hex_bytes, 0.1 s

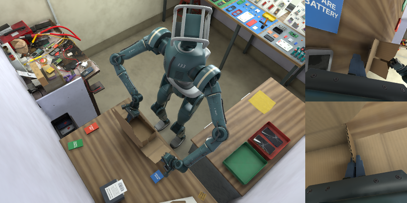R -153 1477 722, -36 83 -42, -64 11 76, 2. L 81 1464 439, -56 70 44, -46 -71 53, 0. Base. Camera 1503, 2 86 52, 100 -2 0

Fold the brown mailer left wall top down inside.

7FD7F88067A37FA7C2FFF8058DD7BB808848800FF2800800800
